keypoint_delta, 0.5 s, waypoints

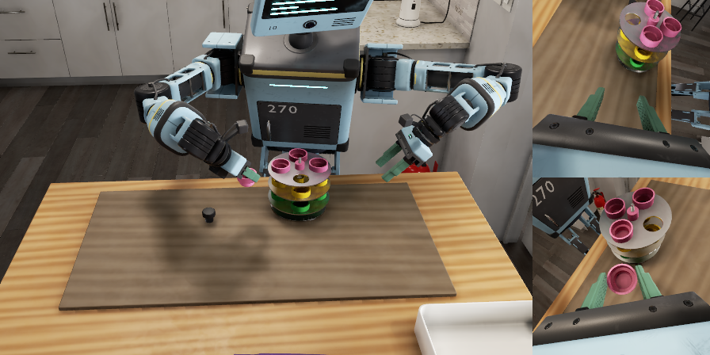R -53 755 1113, 48 74 47, 68 2 -73, 49. L 300 765 1140, -67 74 -3, -5 -1 100, 58. Base. Camera 920, 0 57 82, 100 1 0

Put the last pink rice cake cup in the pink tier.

R621473489474500507484498531 L500500500 B500500500
